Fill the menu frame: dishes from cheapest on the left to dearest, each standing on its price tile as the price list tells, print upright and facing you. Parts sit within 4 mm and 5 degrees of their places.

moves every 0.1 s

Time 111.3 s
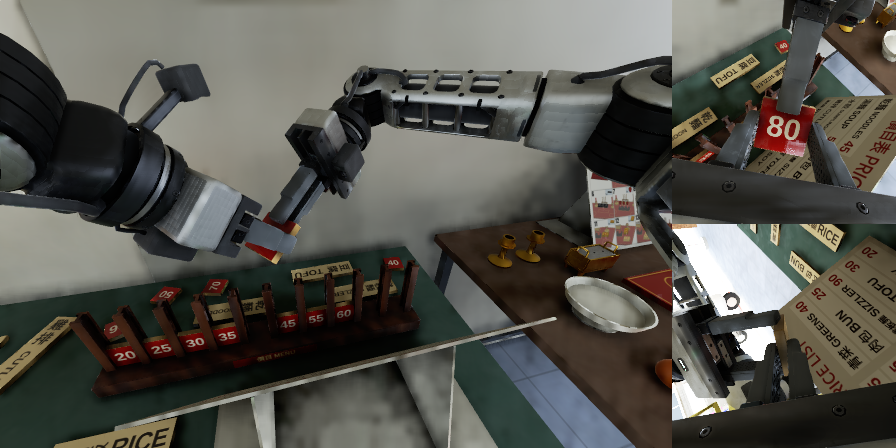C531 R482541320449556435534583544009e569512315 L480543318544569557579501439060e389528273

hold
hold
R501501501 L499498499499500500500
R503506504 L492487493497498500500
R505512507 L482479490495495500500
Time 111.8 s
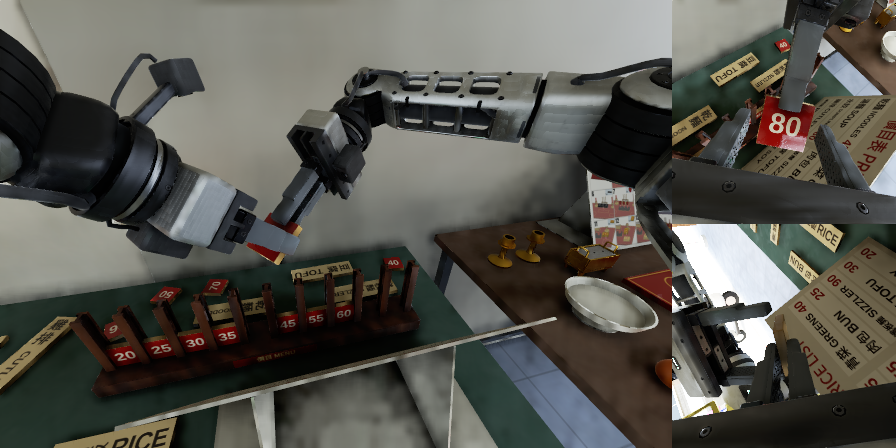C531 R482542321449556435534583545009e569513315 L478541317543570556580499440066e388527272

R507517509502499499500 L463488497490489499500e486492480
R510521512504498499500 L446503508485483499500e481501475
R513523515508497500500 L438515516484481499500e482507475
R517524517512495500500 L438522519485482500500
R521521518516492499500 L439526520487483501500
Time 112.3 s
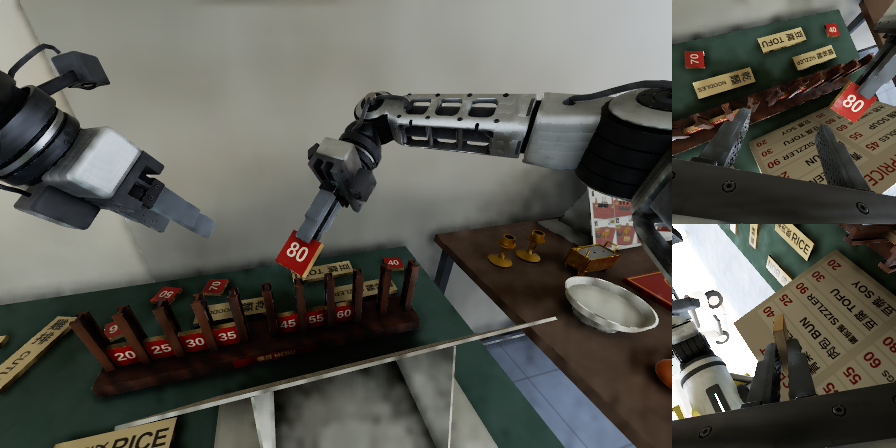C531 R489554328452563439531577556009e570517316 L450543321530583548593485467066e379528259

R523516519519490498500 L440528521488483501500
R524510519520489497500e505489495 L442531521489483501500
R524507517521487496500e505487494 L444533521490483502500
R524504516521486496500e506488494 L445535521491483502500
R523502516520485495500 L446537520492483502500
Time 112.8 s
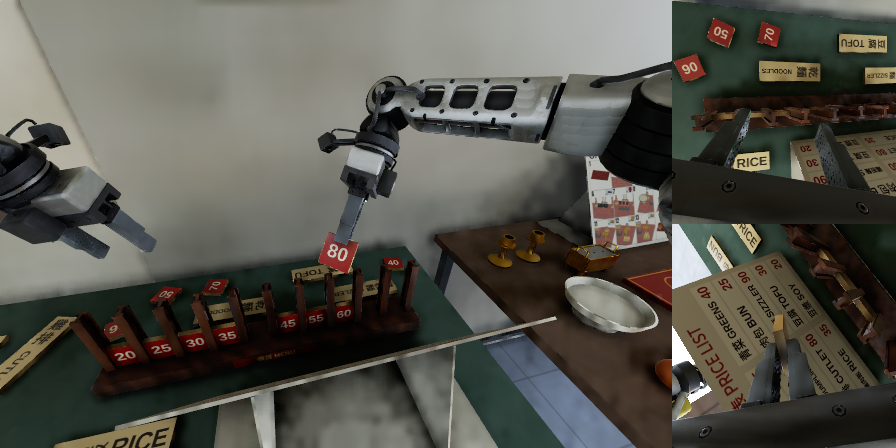C531 R502559338468585459518548586009e574512313 L419561333515592536599484502066e376534254

R523501515520484494500 L448540520493483503500
R521501514520484493500 L450543520493484504500
R520503514519484493500 L454546519494484504500
R518507515517483492500 L457548518495484504500
R515512514515484491500 L460552516495485504500
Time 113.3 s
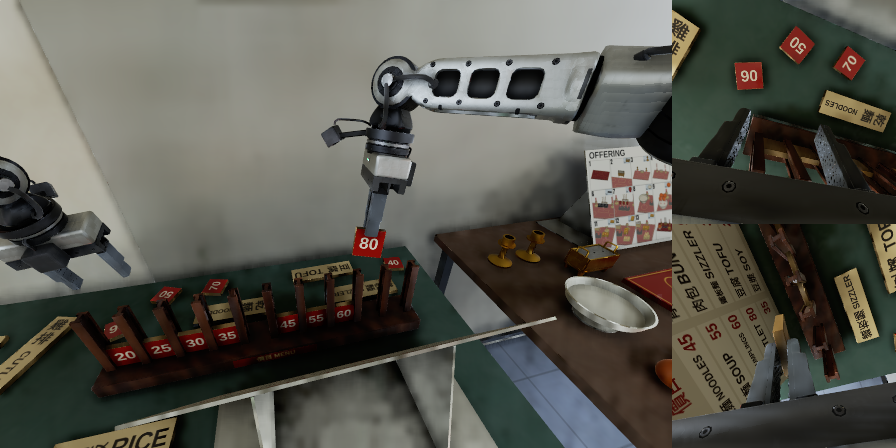C531 R513561346489598486492514599009e577507310 L392585343500597526594491534066e378541258

R510517513513487492500 L465556515496486504500
R505519510509491494500 L474557512497487504500
R503520507506494496500e496501502 L482555509497489503500
R501517505503497498500 L491546506498492502500
R499512504 L497534503500495502500
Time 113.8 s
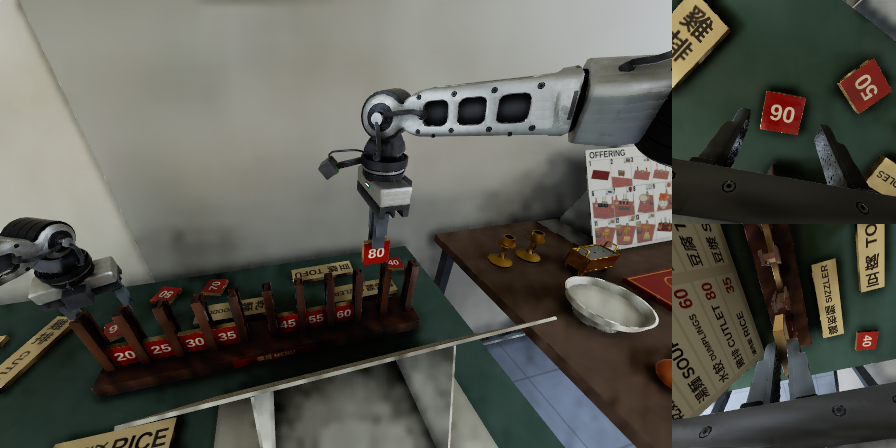C531 R516571351500600500477500597009e576508311 L378614347490598517584499554066e385551267

R500507502500500500500 L500518501
hold
L501500501
hold
R499500500 L501500501
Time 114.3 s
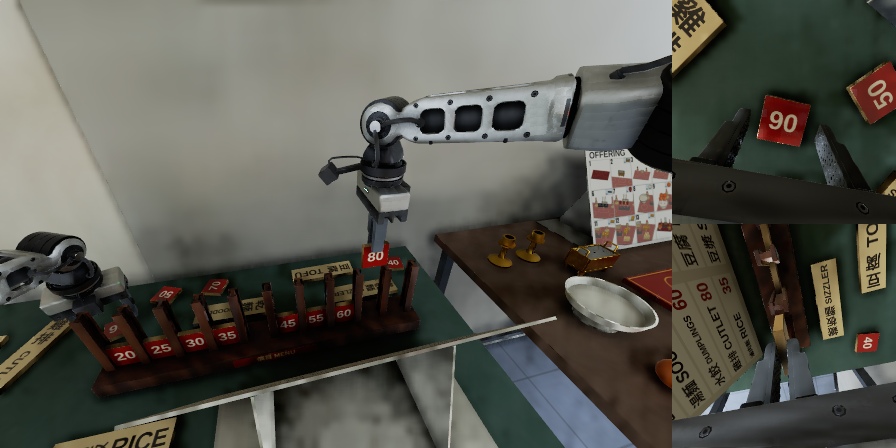C531 R516573352500600500477500597009e575509311 L378619348489598517583500556066e385553267

R499503500500500501500 L501502500
R499506499 L502504500500501500500
R500509499499500501500 L501506500
R500511500 L500508500
R500516501 L500509500
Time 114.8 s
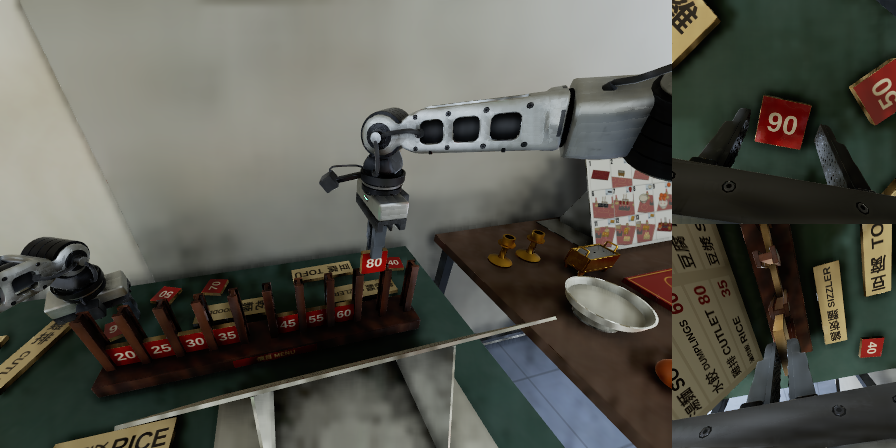C531 R516577352499600499477500597009e576511312 L378622348489598518584500555066e386554267

R500522500 L500509500
R500533500 L500508500
R500543500 L500505500
R500547500 L500502500
R500545500e495517506
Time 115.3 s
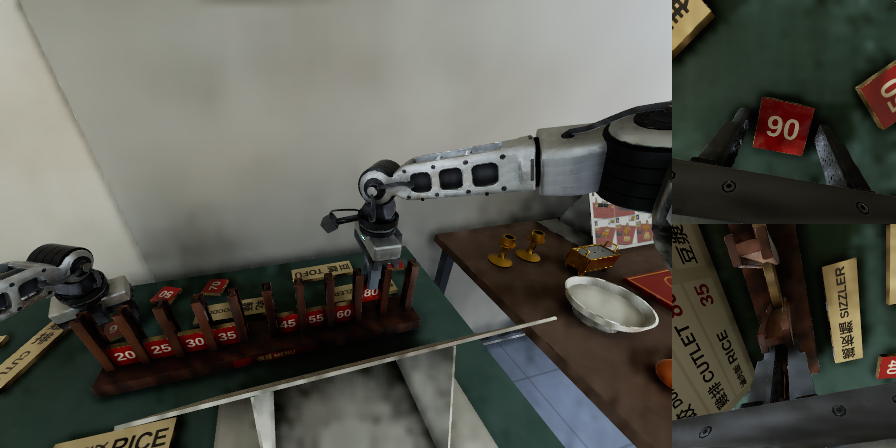C531 R516598352499600499477501597009e575519315 L378625348489598517584500555066e387555268

R500535500
R500523500 L500500500
R500511500
hold
hold
R500500500500500500521 L500500500500500500470
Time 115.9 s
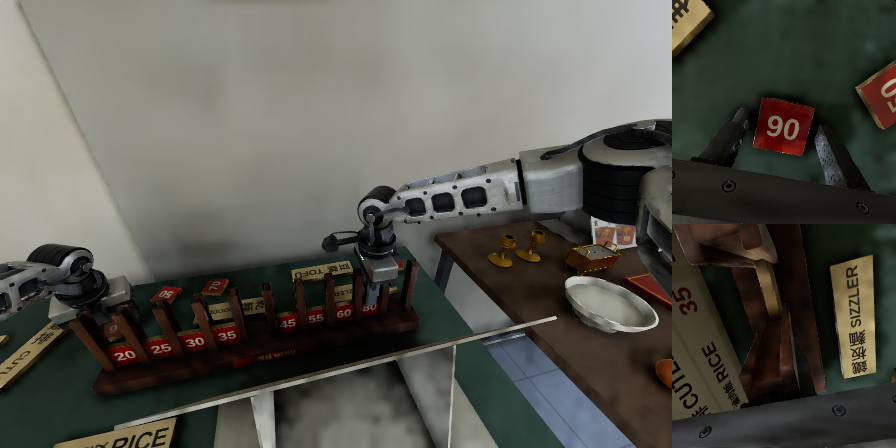C531 R516607352499600500477500597009e573524317 L378625348489598518584500555066e387555268

hold
hold
hold
hold
hold
R500492500 L500483500500501500500e496489498
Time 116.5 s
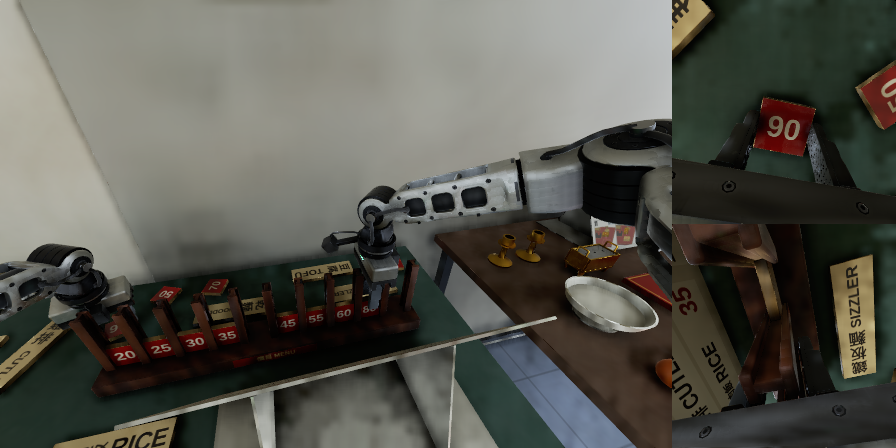C531 R516607352499600499477500597030e573524317 L378624348489598517584500555049e387555268

R500484500 L502465500501502500500
R501479500 L507450499503506500500
R501477500 L514445498504511500500
R500472500 L524443497505516500500
R500468500 L534447494507518500500
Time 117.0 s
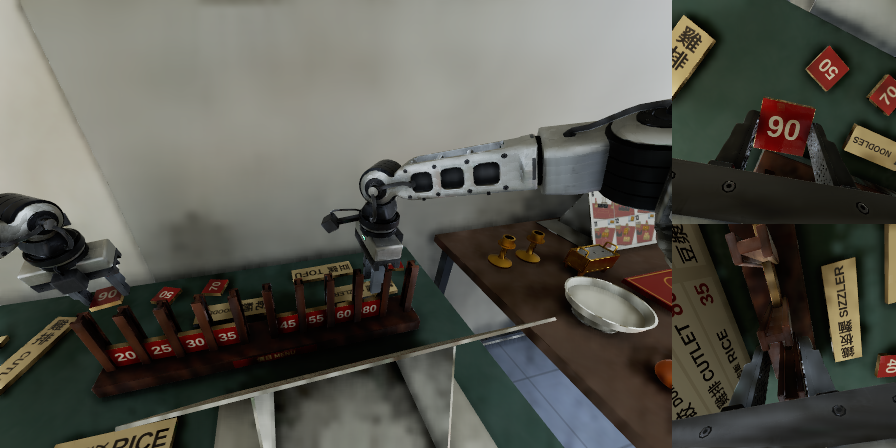C531 R516594352499600500477500597030e575519315 L387596347493596527593497537049e380545262

R500467500 L544453492508520501500
R500467499500501501500 L551460491509521502500
R500468498497503504500 L556468490509521502500
R500471495493507508500 L559473489510521503500
R499473491489510512500 L561478489510520504500e501493503
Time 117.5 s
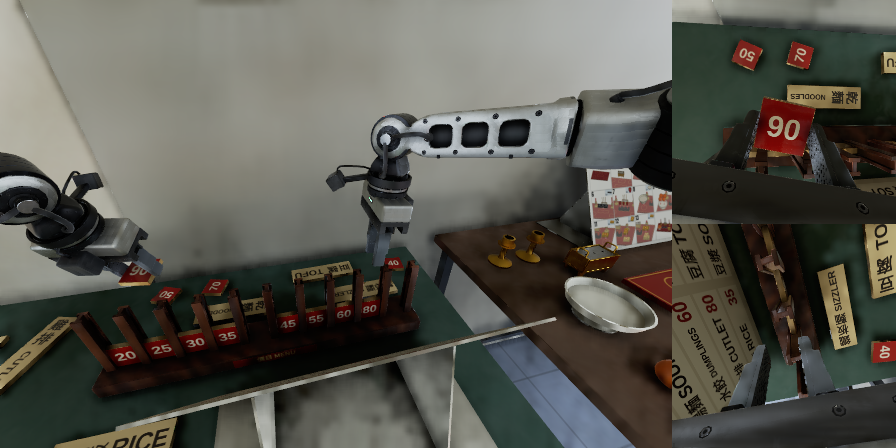C531 R516576350490599493484505599030e579513312 L416577341502589545600499498049e377540256

R499475487487512514500e517500492 L563482489510520504500e504493508
R500478485485513514500 L564485489511519505500
R499481484483512515500 L564488488511518505500
R499485483482512515500 L564491487511517506500
R499486482482512514500 L564492487511516506500
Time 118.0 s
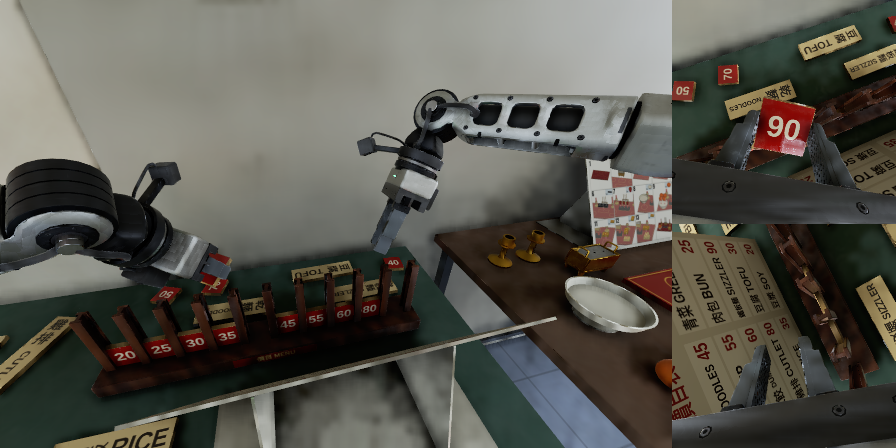C531 R515565341459586471502533594030e589516308 L451570334511579561593514466049e382538265

R498487481481512513500 L564493487510515506500e526495533
R498489482480511512500 L564494487510515507500e533492536
R497492484480509511500 L565495487510514507500
R496494485482508510500 L564496487510512506500
R495497486484506508500 L560497487509511506500
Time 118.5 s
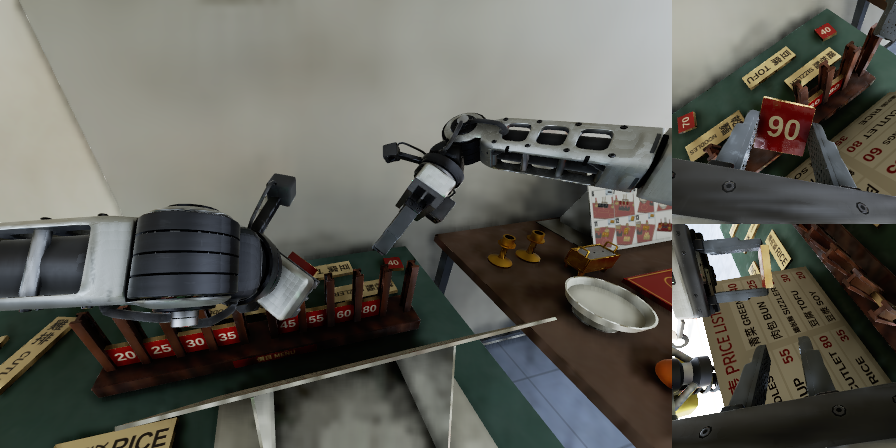C531 R514560332436562454508565576030e597523304 L486567327518568571579533448049e402535285

R495499488486505507500 L556497488508509505500
R494501492490503505500 L545498491506507504500
R493503493494502503500 L532498493505505503500e532491511
R490506492e499501501 L516499496e517494505
R489508491 L505499498
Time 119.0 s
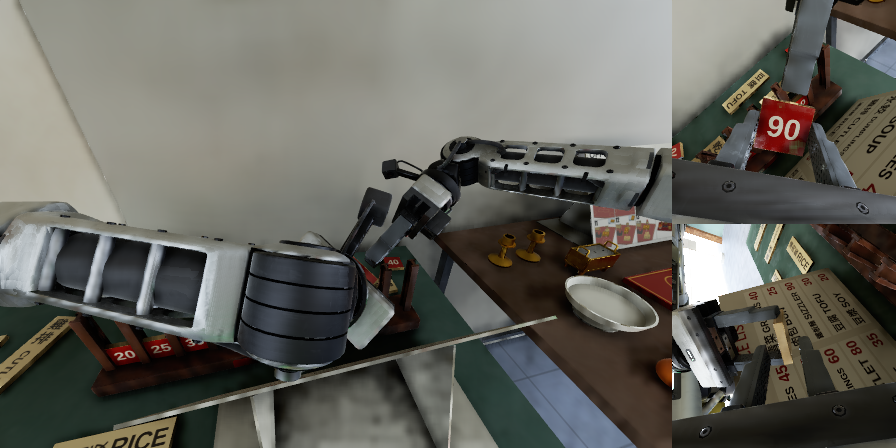C531 R510562327431551449507575566030e598527304 L504566323521563575571542444049e421531294

R489507493
R492506494
hold
R499501499
hold
hold
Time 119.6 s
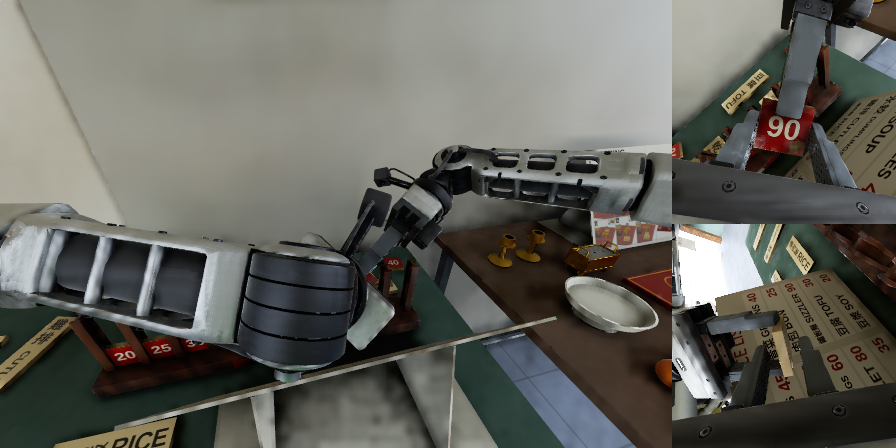C531 R507564325431551449507575566030e598527305 L504566323521563575572542444049e421532294

R500500500500500500470
hold
hold
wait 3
L500500500500500500517
hold
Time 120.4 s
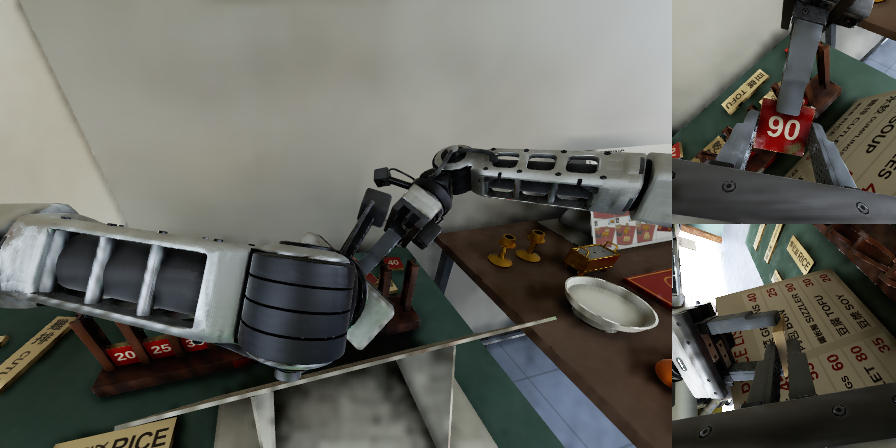C531 R507564325431551449507575566009e598527305 L504566323521563575572542444051e421532294

hold
hold
R502506507501499500500 L500498498
R504519518505498498500 L500494495
R510523528514495493500 L499491493
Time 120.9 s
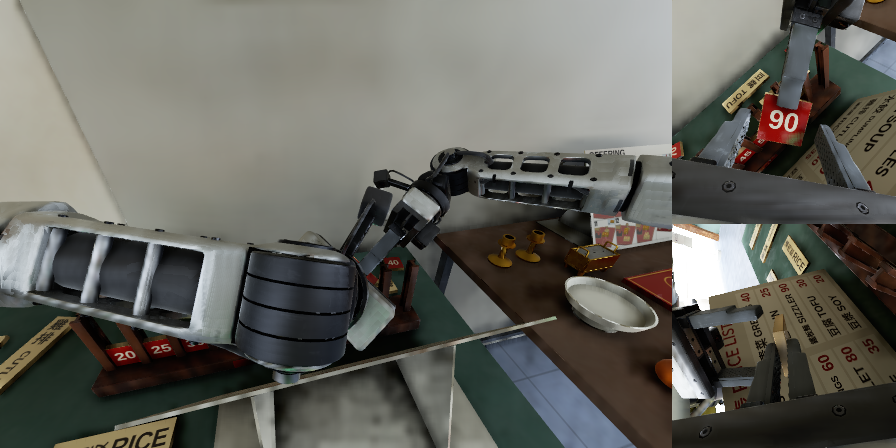C531 R508568329432553450506573568009e596528306 L504565322521563575572542444066e422531294

R521516535527489485500 L499490492
R531504537536483479500e486469503 L498490492
R536494536538479475500 L497490493
R536489532534477474500 L495492496
R532491528529477473500 L494494499
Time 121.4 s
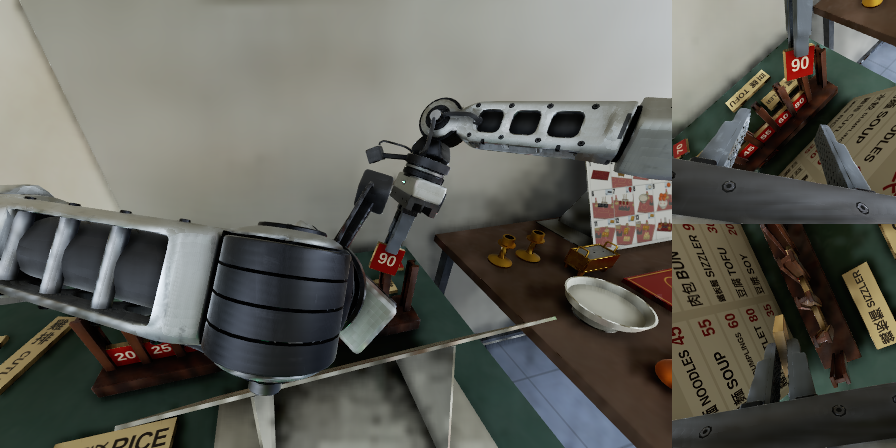C531 R523569348472594479495520598009e589515308 L503559319521563575572542444066e421528293

R523500522522481477500 L495497500
R513511515514487484500
R506514509507493491500
R502508503503497497500 L500500501
hold
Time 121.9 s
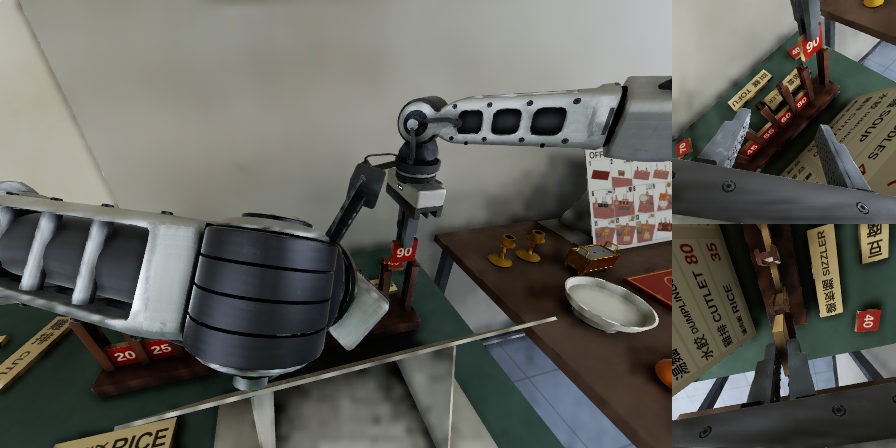C531 R530573355500600500476500597009e585511308 L502559319521563575572542444066e419528293

hold
hold
R499503500
R499507501500501500500
R499510500
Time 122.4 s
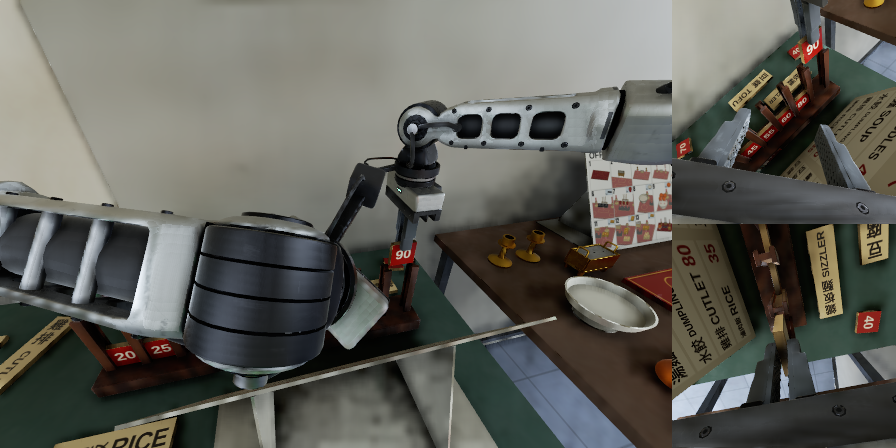C531 R530575355500600500477500597009e585512308 L501559319521563575572542444066e419528293

R500511500
R500515500
R500522500
R500533500e498510505
R500543500e497514506
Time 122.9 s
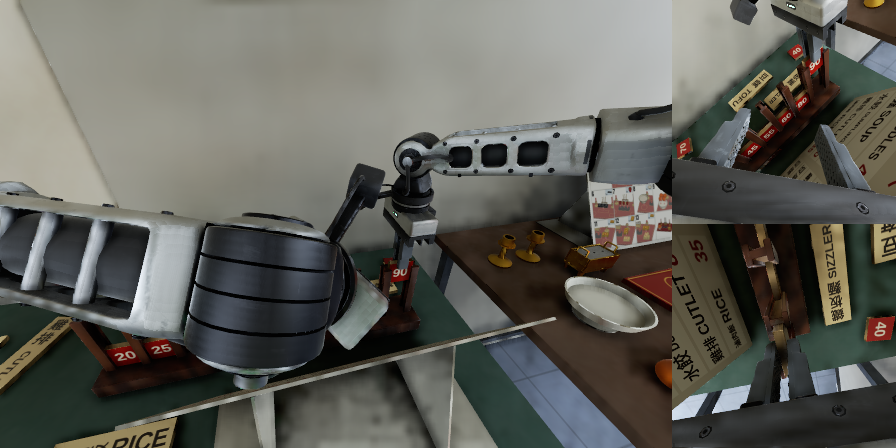C531 R530588355500600500477500597009e585516310 L501559319521563575572542444066e419528293

R499547500e496518507
R500545500e496519507
R500535500
R500523500
R500511500
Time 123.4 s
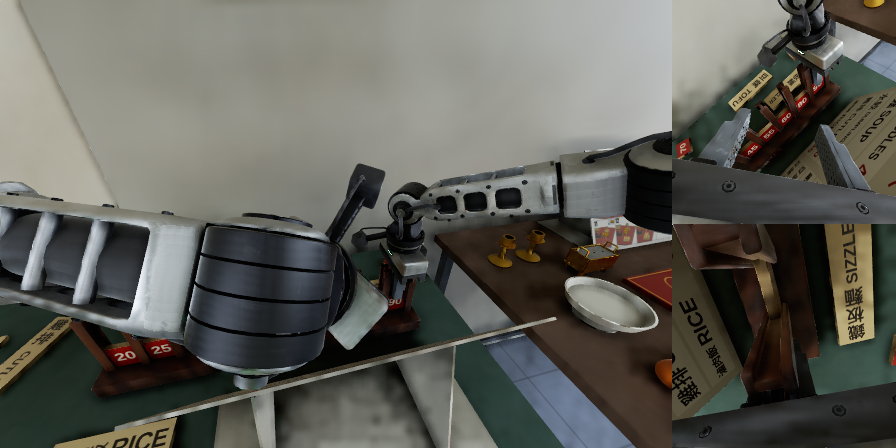C531 R530607355500600500477500597009e583525313 L501559319521563575572542444066e419528293

R500503500
hold
hold
R500500500500500500521
hold
hold
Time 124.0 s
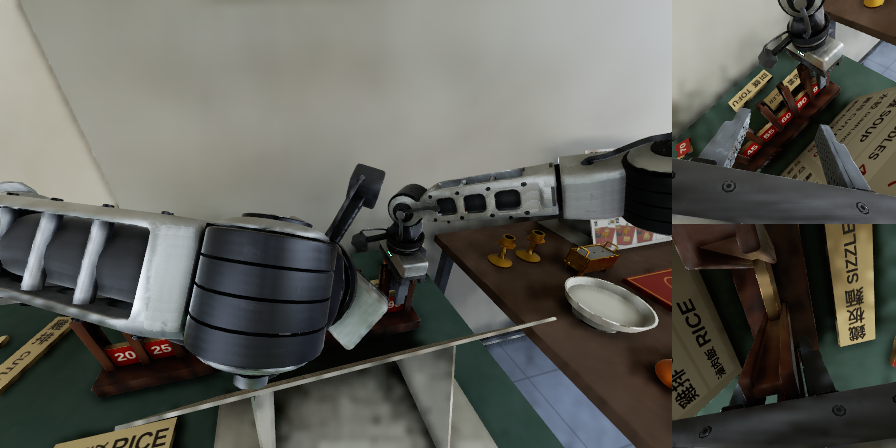C531 R530607355500600500477500597030e583525313 L501559319521563575572542444066e419528293

hold
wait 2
R500482500500500500536
R500463500
R500448500
R501441502500502500500e503474491
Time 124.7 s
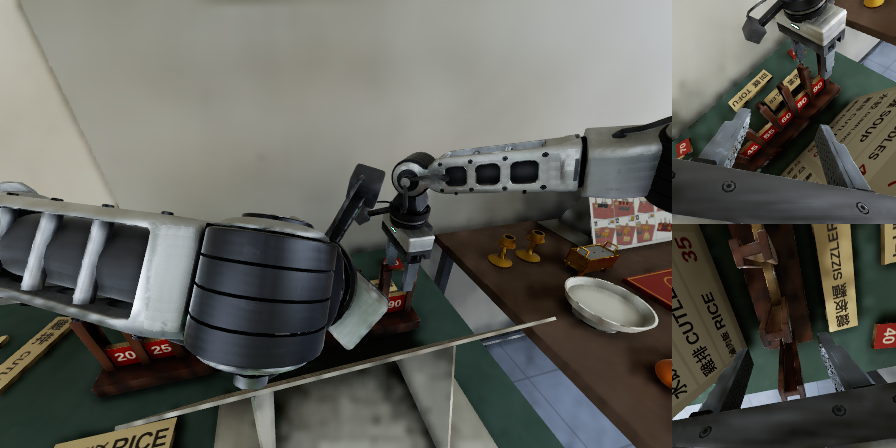C531 R530590355500600501478499597066e584519311 L501559319521563575572542444066e419528293

R502445510503514500500
R504455520506528501500
R507473534508539504500 L500500500
R510490545510544506500
R511506550510545507500
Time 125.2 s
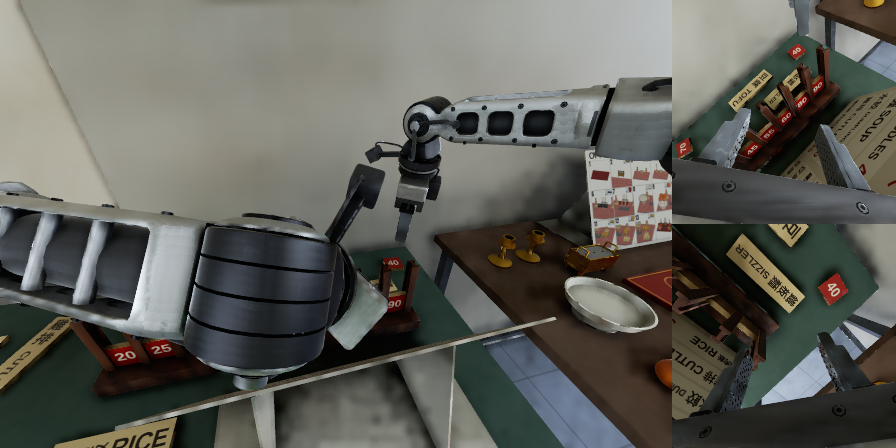C531 R533574372498599515540487591066e583512309 L501559319521563575572542444066e419528293

R511517551510544508500e485509510
R511529550510542510500e485516512
R510538546510540511500e485522513
R509548540509536511500
R507554534508531511500
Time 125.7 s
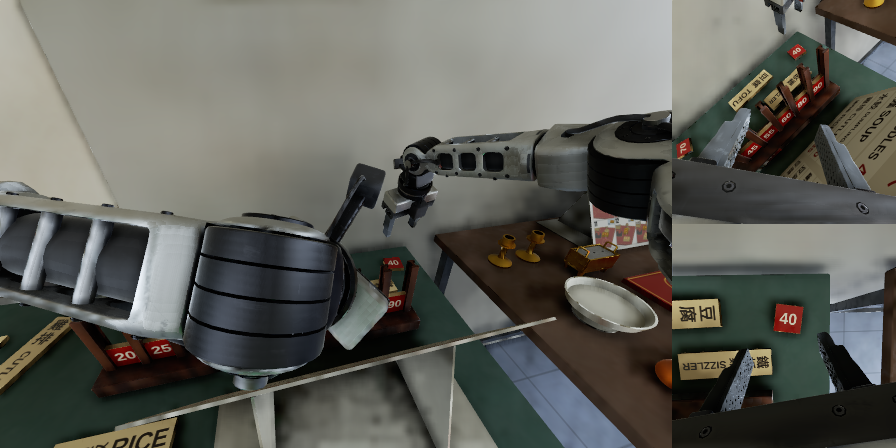C531 R539593396497594533593490536066e574522316 L501559319521563575572542444066e419528293

R506559525507525510500
R504558517506519508500
R502549509504513506500
R500536504502508504500
R499520501
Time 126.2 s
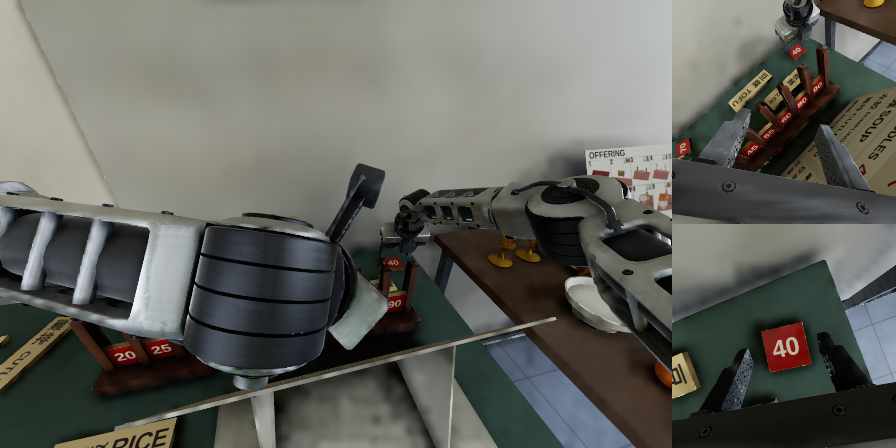C531 R540618403496592540600501508066e568539319 L501559319521563575572542444066e419528293

R500507500
hold
hold
hold
R500509500
R499516500500499500500
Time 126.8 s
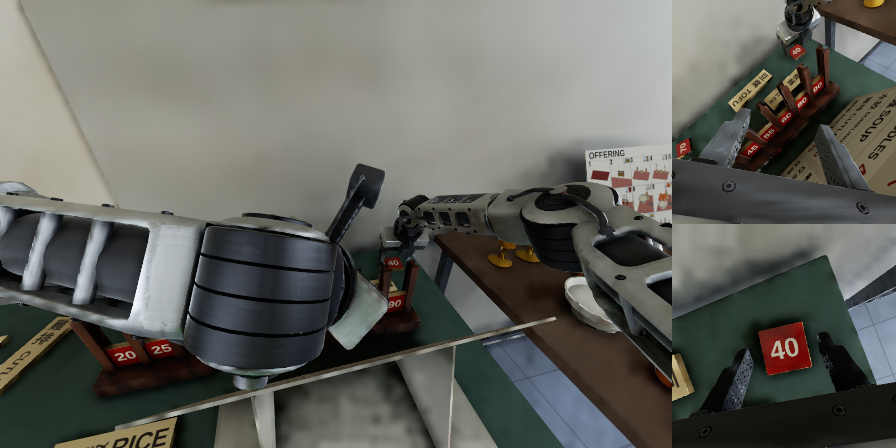C531 R540621403496592540600500508066e567541320 L501559319521563575572542444066e419528293

R499515500
R500509500
R500504500
hold
hold
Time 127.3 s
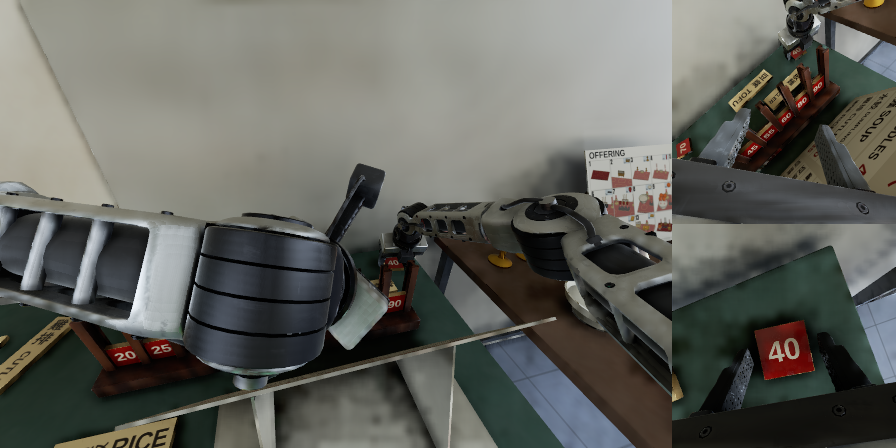C531 R540624403496592540600500509066e566544320 L501559319521563575572542444066e419528293

R500500500500500500470
hold
hold
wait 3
R500484500500499500500 L495504500498500497464
R499466499500498500500 L490508501496499493500
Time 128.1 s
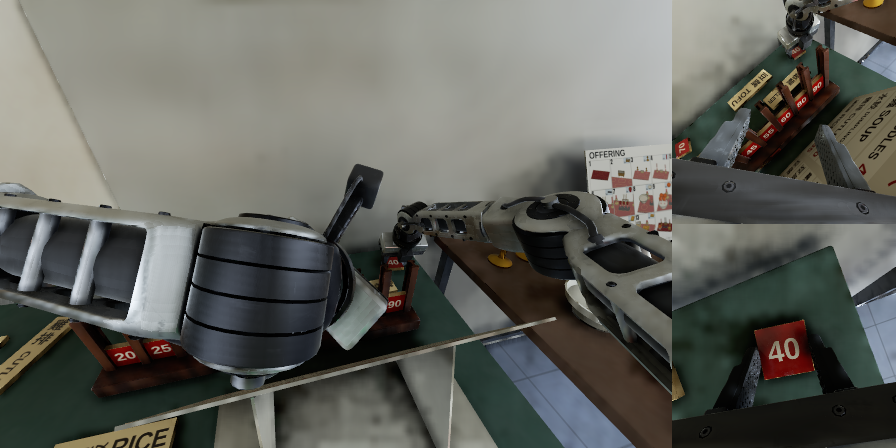C531 R540622403496591540600500510049e566543319 L501559319522563574572540444058e418529292

R497451497500494501500 L486510500494499489500
R494444493499490503500e520466494 L484511500492499487500
R490440487498486504500 L481512500490498485500
R485442480498482505500 L480512501489498483500
R478447472499478506500 L480512501487498482500
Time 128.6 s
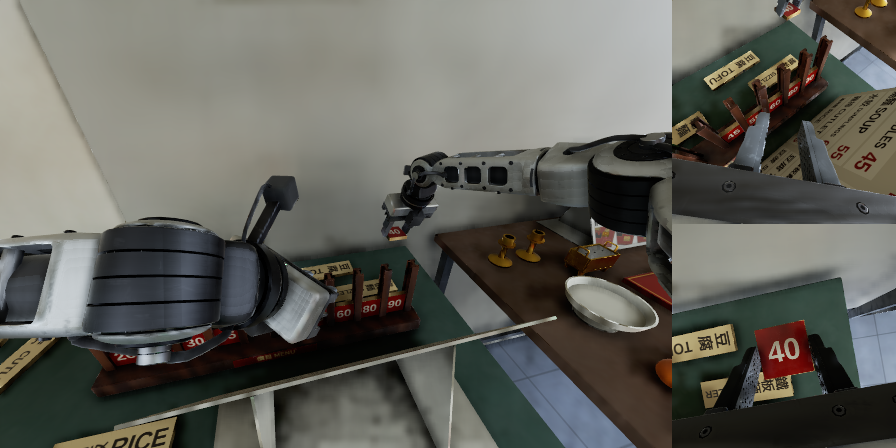C531 R536592398483591537595506530049e578525315 L491565319537567564581511442030e400541283

R473453465500475507500 L480513500485498481500
R469461458501473509500 L480513500484497482500
R466470453502472510500 L480512500483497483500e473513468
R464479449504472511500 L481512499482498483500e478507470
R462486447505472511500 L482512499481498484500e483508474
